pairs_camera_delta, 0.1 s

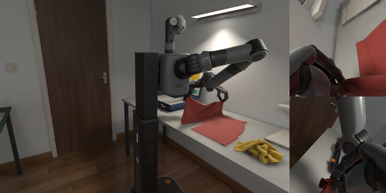R 330 -3 1300, -24 88 40, -46 -47 76, 0, tips 17 44 121, 24 57 124, 6 56 124, -13 52 121. L 693 36 1508, 11 94 31, -82 -9 56, 1, tips 17 -41 122, 25 -59 125, 6 -59 125, -13 -53 121. Base. Camera 561, 0 -97 -26

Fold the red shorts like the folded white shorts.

R: position x=+19 y=+4 z=-31 rotation rx=+1.5 ry=-1.6 rz=+0.2 thumb thumb_x=+3 thumb_y=+22 thumb_z=-11 index index_x=-1 index_y=-17 index_z=-7 middle middle_x=+0 middle_y=-9 middle_z=-4 ring ring_x=+0 ring_y=+0 ring_z=+0 | L: position x=+10 y=+2 z=-17 rotation rx=+0.0 ry=-0.5 rz=-1.2 grip=-1 thumb thumb_x=+4 thumb_y=-26 thumb_z=-12 index index_x=-1 index_y=+18 index_z=-8 middle middle_x=+0 middle_y=+10 middle_z=-5 ring ring_x=+0 ring_y=+0 ring_z=+0 | base forward=+0 left=+0 turn_left=+0.0
